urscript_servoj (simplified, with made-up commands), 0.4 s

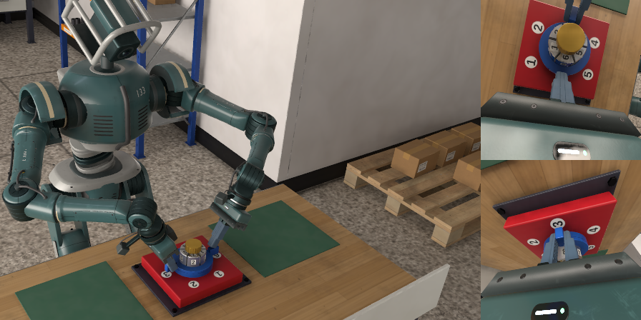R joints 70 29 -71 80 -92 78 -44, 534 -73 66, 1 41 -91, -100 1 -1, 13. L joints 79 32 -83 80 -78 68 -46, 535 61 86, 0 -50 -86, -100 0 0, 0. Torso joints 408. Base. Camera 1562 -747 1071, -67 57 -48, 60 79 10
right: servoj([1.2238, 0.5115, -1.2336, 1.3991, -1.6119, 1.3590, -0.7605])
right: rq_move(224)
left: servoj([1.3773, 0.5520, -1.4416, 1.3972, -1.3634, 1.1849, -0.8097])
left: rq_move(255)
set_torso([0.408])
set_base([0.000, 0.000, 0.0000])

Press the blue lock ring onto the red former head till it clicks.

right: servoj([1.2071, 0.5037, -1.2397, 1.3816, -1.6170, 1.3418, -0.7801])
right: rq_move(255)
left: servoj([1.3587, 0.5433, -1.4483, 1.3785, -1.3698, 1.1736, -0.8251])
set_torso([0.407])
set_base([0.000, 0.000, -0.0002])
